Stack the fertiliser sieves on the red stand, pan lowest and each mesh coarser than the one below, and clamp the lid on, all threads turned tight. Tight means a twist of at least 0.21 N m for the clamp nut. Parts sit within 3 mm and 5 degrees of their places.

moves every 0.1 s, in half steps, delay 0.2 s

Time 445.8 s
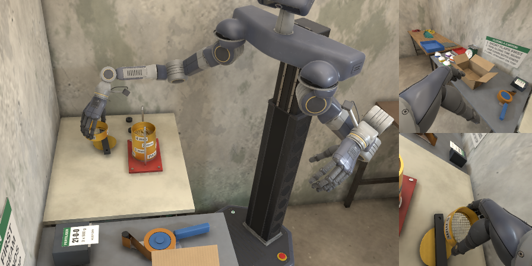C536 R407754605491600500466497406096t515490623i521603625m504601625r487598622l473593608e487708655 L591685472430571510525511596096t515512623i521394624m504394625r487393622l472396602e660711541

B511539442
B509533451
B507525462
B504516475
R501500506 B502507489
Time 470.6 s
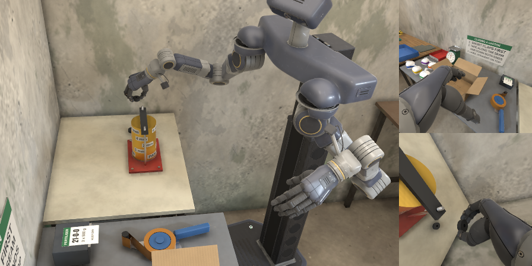C536 R446727628487593533406499465024t515526624i524565625m506565625r490543556l478541551e534711662 L567686450435571527549511587096t515512623i521394624m504394625r487393622l472396602e651711495

R524492451500494500500t500512497i499496499e482500491
R517508470t500510498i499497500m500494498e495508492
R509510487
Ri499496499
hold
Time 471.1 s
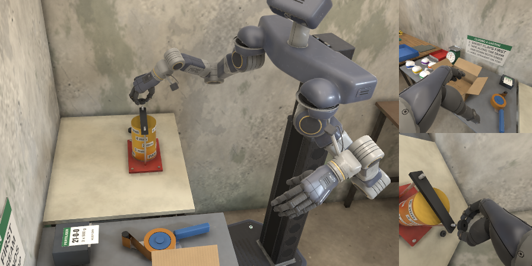C536 R453721613485593533409499459024t515526624i524565625m506565625r490543556l478541551e529710660 L567686450435571527549511587096t515512623i521394624m504394625r487393622l472396602e651711495

hold
R502500501498500499500
R502502501494500498500
R501504503494500498500
R501506503497500498500
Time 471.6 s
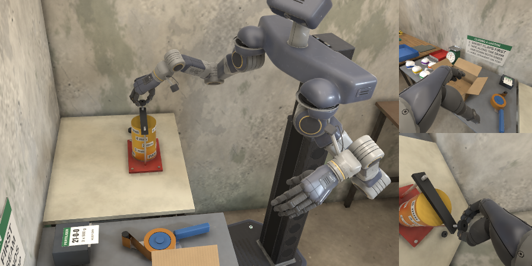C536 R453722612485594532409499459024t515526624i523565625m506565625r490543556l478541551e529710660 L567686450435571527549511587096t515512623i521394624m504394625r487393622l472396602e651711495

R502510501
R502512501
R502514501
R503514499
R502508501
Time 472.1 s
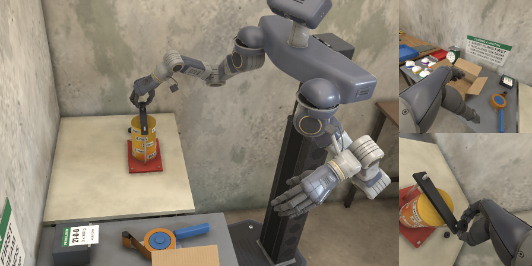C536 R453724613487595529409499459024t515526624i523565625m506565625r490543556l478541551e531712659 L567686450435571527549511587096t515512623i521394624m504394625r487393622l472396602e651711495

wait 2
Rt500505499i500498500m500497499
Rt500501500i500500501m500499500
Rt500498500i500502500m500502500
Rt500497500i500503500m500503500
Rt500496500i500504499m500504500
Rt500493500i500508500m500509500r500499502l500499501
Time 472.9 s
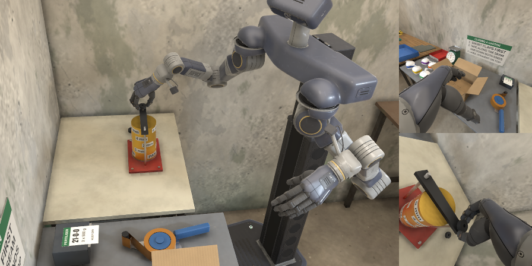C536 R453726612486595529409499459027t515524624i524566626m506566626r490543556l478541551e532713659 L567686450435571527549511587096t515512623i521394624m504394625r487393622l472396602e651711495

Rt500495500i500508500m500509500r500497503l501497503
Rm500506500r500498506l501498505
Rr500499504
Ri500501500
Rr500500502l500500502
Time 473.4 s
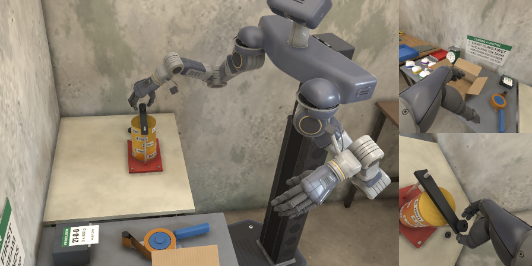C536 R453726613486595529409499459043t515517624i524575626m506576626r490540559l479539554e532713659 L567686450435571527549511587096t515512623i521394624m504394625r487393622l472396602e651711495

hold
R502498501r500500502l500500502
Rr500500502
R502484501r500500502l500500502
R502462501r500500502
R496460510500498500500
R487474520
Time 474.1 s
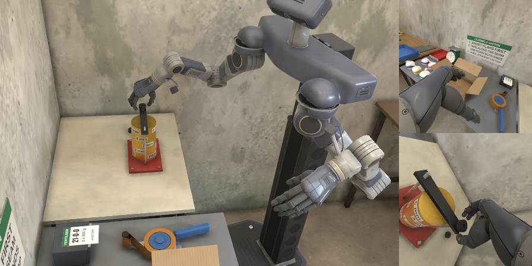C536 R453725613486595529409499459044t515517624i524576626m506576626r490540564l478539559e531712659 L567686450435571527549511587096t515512623i521394624m504394625r487393622l472396602e651711495

R478502534e510492511
R475534543502498501500e529506507
R473560547502496501500e539520501
R473574547502496501500
R474580545502496501500
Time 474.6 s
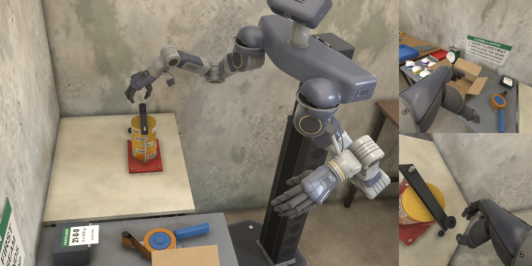C536 R449723620486595529409500458044t515517624i524576626m506576626r490540566l478539560e531709661 L567686450435571527549511587096t515512623i521394624m504394625r487393622l472396602e650711495

R476582542502496501500
R479584536502496501500
R480588532501494503500e522518488
R482588529502496504500e516514489
R487584525503496502500
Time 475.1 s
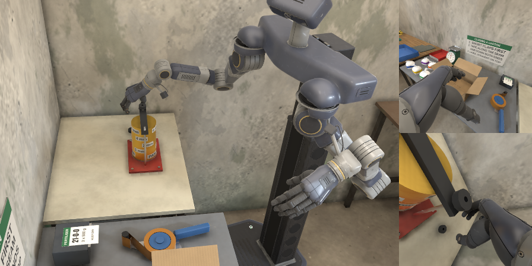C536 R441746631485594530411500454044t515517624i524576626m506576626r490540566l478539560e540716658 L567686450435571527549511587096t515512623i521394624m504394625r487393622l472396602e651711495

R492574516
R496556510
R501534503
R502514501
hold
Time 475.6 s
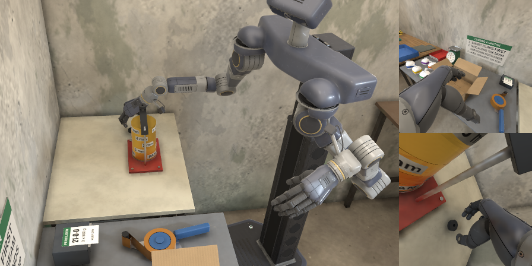C536 R437767637483593531413500452044t515517624i524576626m506576626r490540566l478539560e543720655 L567686450435571527549511587096t515512623i521394624m504394625r487393622l472396602e651711495

hold
R501514498
R502528501500498500500
R502530501
R503524499
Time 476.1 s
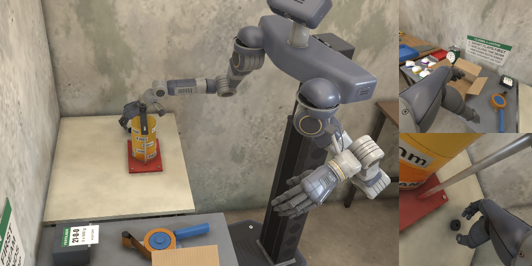C536 R437771637483593531413500452044t515517624i524576626m506576626r490540566l478539560e543721654 L567686450435571527549511587096t515512623i521394624m504394625r487393622l472396602e651711495

R501514498
hold
hold
Rt500504500i500496500m500495500
Rt500512500i500488500m500487500
R502500501t500512500i500488500m500487500
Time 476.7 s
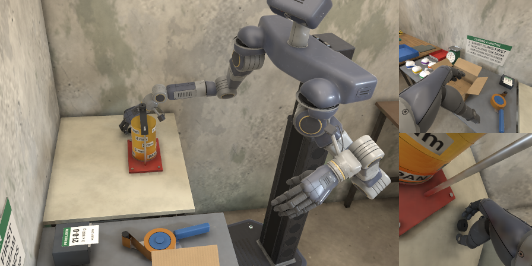C536 R437776637482593531413500451044t515517624i524576625m506576626r490540566l478539560e543722652 L567686450435571527549511587096t515512623i521394624m504394625r487393622l472396602e651711495

Rt500511500i500494500m500494500
Rt500500499m500498499
Rt501506498i500496499m500496498l501500499
Rt501511497i499493498m499493497r500500497l501500497
Rt501515496i499492498m499492497
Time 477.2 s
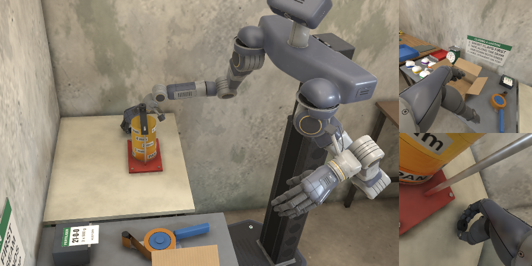C536 R437776637482593531413500451026t515526625i524567626m507566626r490540566l478539560e543722652 L567686450435571527549511587096t515512623i521394624m504394625r487393622l472396602e651711495

Rr500500497l501500497
R502498501i499492498r500500497l501501497
R502494501
R500488500r500500497l500500498
R500480500r500500497l500500498
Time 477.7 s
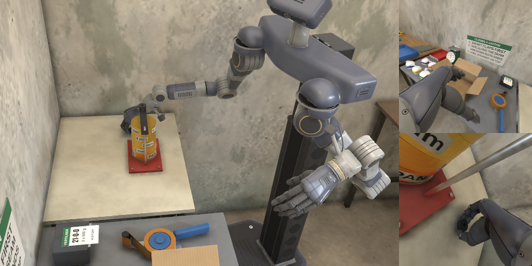C536 R437776637482593531413500451024t515527624i524566626m506565625r490540562l479539556e543722652 L567686450435571527549511587096t515512623i521394624m504394625r487393622l472396602e651711495

R502474501
R502470501
R502468501r499501498l500501499
R500468500
R500478500
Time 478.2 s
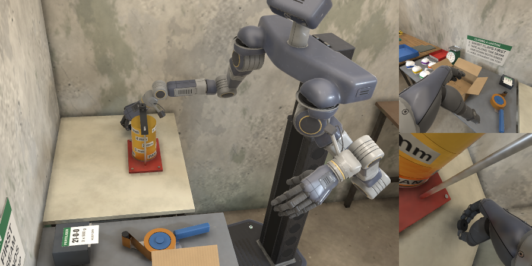C536 R437771637482593531413500451024t515527624i524566626m506565625r491540558l479540553e543721654 L567686450435571527549511587096t515512623i521394624m504394625r487393622l472396602e651711495

Rt500514497r500501499l500501499
hold
hold
Rr500502499
R502496501
